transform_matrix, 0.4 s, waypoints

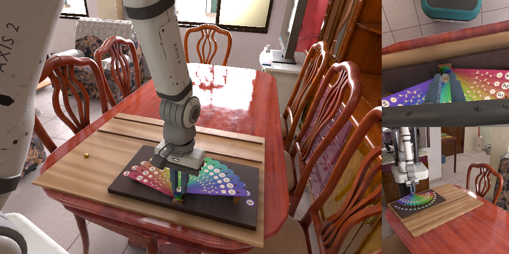R 439 -23 77, 0 0 -100, -16 99 0, 15. Base. Camera 76 -258 513, 75 43 -51, 51 -86 3
matrix: -0.987 -0.161 0.000 0.439 -0.161 0.987 0.000 -0.023 0.000 0.000 -1.000 0.077; gripper: 0.015
base: 0.000 0.000 0.000

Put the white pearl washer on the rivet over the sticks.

matrix: -0.987 -0.161 0.002 0.439 -0.161 0.987 -0.002 -0.022 -0.002 -0.002 -1.000 0.075; gripper: 0.030
